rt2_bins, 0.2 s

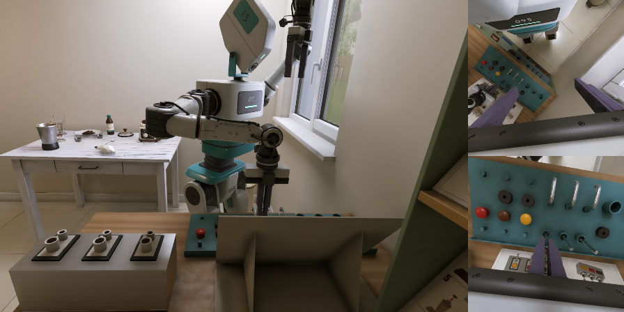R 424 -333 118, 0 0 -100, 76 65 0, 6. L 320 40 546, 0 0 -100, 0 100 0, 128. Base. Camera 720 -933 539, -54 78 -33, 81 59 5

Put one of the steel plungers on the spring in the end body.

0 124 123 150 128 128 128 254 128 128 128 128 128 128 0 128 128 128
